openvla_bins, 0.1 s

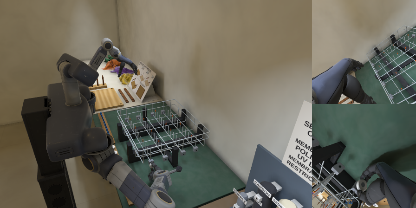R -18 353 1271, -41 -42 81, 16 84 52, 28, tips 16 25 124, 24 67 125, 7 67 125, -10 43 56, -22 42 51. L -190 -198 1494, 0 88 47, -92 18 -34, 96, tips 15 12 123, 21 -106 124, 4 -106 125, -13 -107 122, -28 -104 102. Base. Camera 986, 0 -88 -48

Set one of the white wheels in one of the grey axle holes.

128 128 128 128 128 128 35 128 125 129 128 129 129 128 129 129 128 128 128 128 128 128 128 128 128 128 128 128 255 128 128 128 128 128 128 128 128 128 128 128 128 128 128 128 128 128 128
